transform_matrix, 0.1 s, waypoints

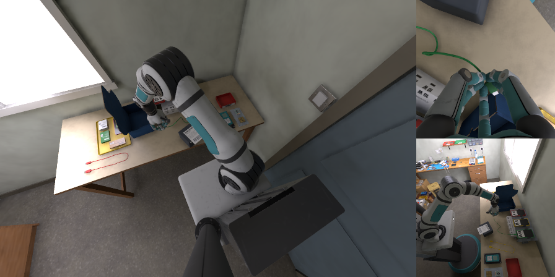R 569 205 927, -5 -10 -99, 33 94 -11, 17, tips 0 -12 145, 10 -3 144, 15 12 146, -14 11 146, -11 -3 144. Base. Camera 0 160 1693, 41 -21 -89, -44 -90 0
matrix: -0.944 0.328 -0.047 0.569 0.331 0.938 -0.104 0.205 0.010 -0.113 -0.994 0.927; gripper: 0.017; thumb: 0.000 -0.012 0.145; index: 0.010 -0.003 0.144; middle: 0.015 0.012 0.146; ring: -0.014 0.011 0.146; little: -0.011 -0.003 0.144
base: 0.000 0.000 0.000

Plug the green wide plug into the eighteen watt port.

matrix: -0.868 0.493 -0.066 0.582 0.497 0.863 -0.095 0.187 0.011 -0.115 -0.993 0.927; gripper: 0.002; thumb: 0.000 -0.010 0.144; index: 0.010 -0.003 0.143; middle: 0.008 0.011 0.144; ring: -0.007 0.009 0.144; little: -0.010 -0.003 0.143
base: 0.000 0.001 0.000
